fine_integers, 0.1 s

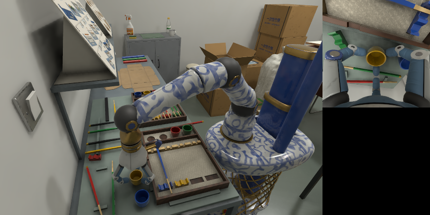R 594 179 36, 0 0 -100, 27 96 0, 49, tips 0 -33 135, 28 16 134, -28 16 134. Base. Camera 606 573 569, -21 -81 -54, -97 26 0
59404,17947,3568,-4335,-31067,-4,4935,0,-3322,13450,2800,1623,13403,-2808,1623,13412,0,0,0

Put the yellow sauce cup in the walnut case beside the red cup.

59414,17953,3313,-4339,-31083,-16,4955,0,-3316,13451,2826,1641,13414,-2831,1641,13422,3,-1,0
